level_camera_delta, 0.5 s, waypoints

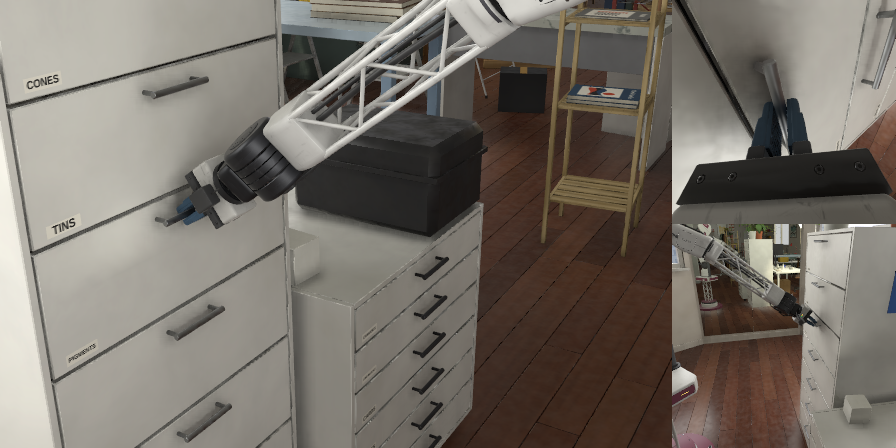R -233 493 1259, -68 59 44, 50 81 -31, 11. Camera 791, 0 38 92, 100 1 0

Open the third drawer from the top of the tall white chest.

R656500401500500500489
